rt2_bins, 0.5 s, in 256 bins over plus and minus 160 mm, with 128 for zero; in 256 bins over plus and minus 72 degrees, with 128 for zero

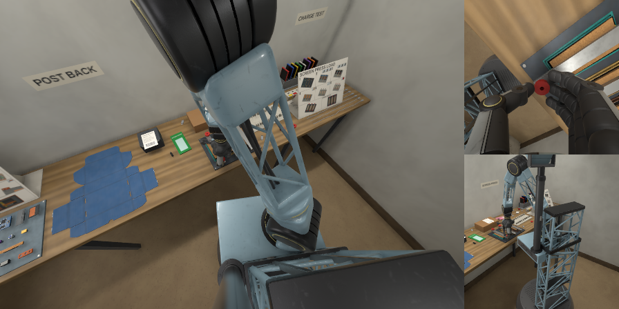R 444 185 62, 0 1 -100, 95 -30 -1, 27, tips 0 -26 175, 30 20 177, 0 24 178, -30 20 177. Base. Camera 8 194 805, 52 -7 -85, -14 -99 0

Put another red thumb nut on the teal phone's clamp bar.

0 128 129 128 128 128 29 237 128 128 128 128 128 128 128 127 128 128 127 128 128 128 128
